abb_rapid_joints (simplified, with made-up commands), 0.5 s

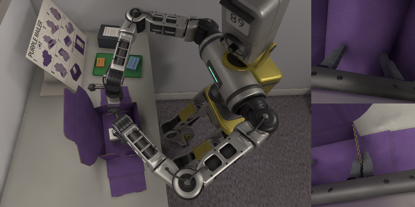R joints 89 31 -103 95 78 -73 70, 490 -113 45, 19 0 -98, -4 -100 -1, 3. L joints 76 24 -89 88 82 -75 -29, 457 38 16, -1 -18 -98, -100 5 0, 80. Torso joints 366. Base. Camera 495 419 892, -21 -50 -84, -96 27 8
T_ROB_R: MoveAbsJ [89.5,30.7,-102.8,95.0,78.4,-72.9,69.7], v10, fine, tool0;
T_ROB_R: g_MoveTo 3.0;
T_ROB_L: MoveAbsJ [75.9,24.2,-89.4,88.3,82.4,-75.4,-28.9], v10, fine, tool0;
T_ROB_L: g_MoveTo 80.0;
Set_torso [366.1];
Set_base [0.0,0.0,0.0];

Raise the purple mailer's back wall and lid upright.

T_ROB_R: MoveAbsJ [85.9,29.2,-105.0,92.6,76.9,-69.8,68.6], v80, fine, tool0;
T_ROB_R: g_MoveTo 4.4;
T_ROB_L: MoveAbsJ [74.9,24.0,-90.1,87.4,81.4,-74.4,-28.8], v20, fine, tool0;
Set_torso [362.7];
Set_base [-0.1,0.0,0.0];
